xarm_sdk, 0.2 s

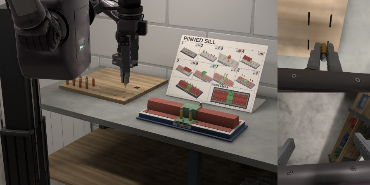R 349 -272 401, 0 0 -100, 0 100 0, 110. L 168 498 90, 0 0 -100, 91 -40 0, 11. Base. Camera 593 -1474 746, -17 93 -33, 98 18 -1
right.set_servo_cartesian([349.3, -271.5, 401.0, 180.0, -0.1, 180.0])
right.set_gripper_position(850)
left.set_servo_cartesian([168.1, 498.5, 90.1, -180.0, -0.2, 66.1])
left.set_gripper_position(83)
base.move(0.0, 0.0, 0.0)

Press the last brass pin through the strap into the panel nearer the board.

right.set_servo_cartesian([349.6, -271.6, 401.1, 179.9, -0.1, 180.0])
left.set_servo_cartesian([214.3, 470.2, 91.2, -180.0, -0.1, 66.3])
left.set_gripper_position(0)
base.move(0.0, -0.1, 0.0)
